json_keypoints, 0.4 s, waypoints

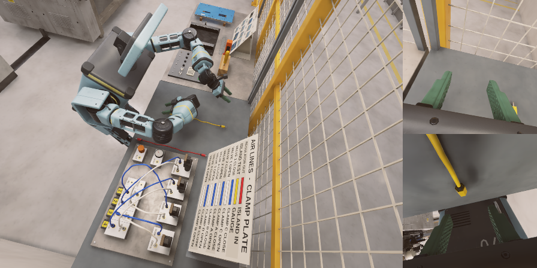R 321 -8 57, -81 -2 -58, 2 -100 1, 57. L 700 144 137, 81 2 -58, 2 -100 0, 57. Base. Camera 604 -747 1062, -2 52 -85, 97 21 11
{"right": {"points": [418.8, -4.9, 126.6, 320.5, 30.9, 56.3, 322.0, -46.5, 57.3]}, "left": {"points": [602.8, 142.0, 207.2, 701.0, 105.6, 137.1, 699.6, 182.3, 137.4]}, "base": [0.0, 0.0, 0.000]}

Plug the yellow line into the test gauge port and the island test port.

{"right": {"points": [418.5, -3.7, 123.9, 319.7, 32.1, 54.2, 321.2, -45.3, 55.3]}, "left": {"points": [604.3, 142.5, 205.1, 702.6, 105.1, 135.8, 702.0, 181.8, 136.0]}, "base": [-0.1, 0.0, 0.000]}
